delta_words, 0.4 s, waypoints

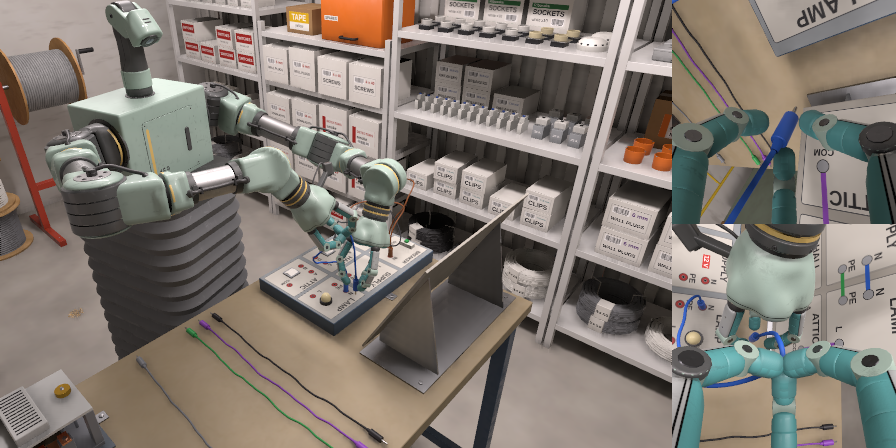R 12 549 889, 58 76 28, 43 0 -90, 0, tips 0 -9 133, 6 4 134, -6 4 134. L 41 687 918, -26 90 -34, 55 43 72, 27, tips 0 22 146, 19 -11 147, -19 -11 147. Base. Camera 841, -1 50 86, 100 1 0

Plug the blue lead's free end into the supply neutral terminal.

R right 0t500506496i491494493m509495492 L right 1 up 1 open 1t500499501i500500500m499499501 B500500500
